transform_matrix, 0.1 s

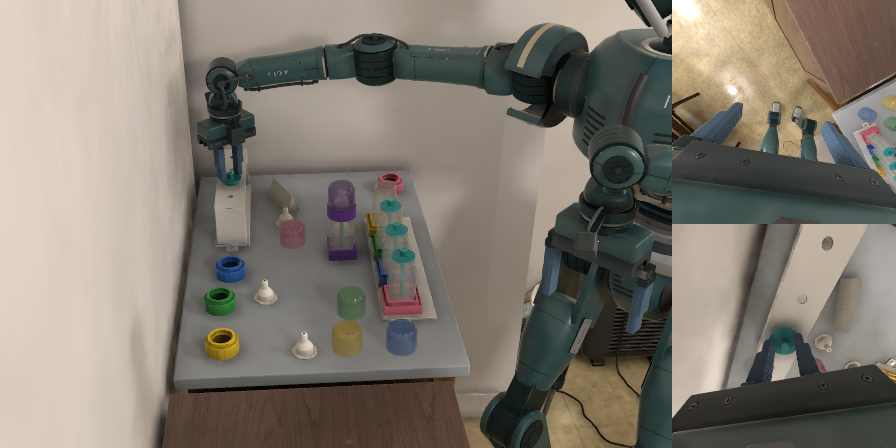R 358 -738 121, -1 0 -100, -99 13 1, 28. L 486 144 291, 0 0 -100, 0 -100 0, 110. Base. Camera 1387 555 962, -62 -60 -51, -69 72 0
right matrix: -0.126 -0.992 -0.007 0.358 -0.992 0.126 0.002 -0.738 -0.001 0.007 -1.000 0.121; gripper: 0.028
left matrix: 1.000 0.000 0.000 0.486 0.000 -1.000 0.000 0.144 0.000 0.000 -1.000 0.291; gripper: 0.110
base: 0.000 0.000 0.000

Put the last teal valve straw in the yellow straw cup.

right matrix: -0.125 -0.992 -0.006 0.357 -0.992 0.125 0.001 -0.738 0.000 0.006 -1.000 0.119
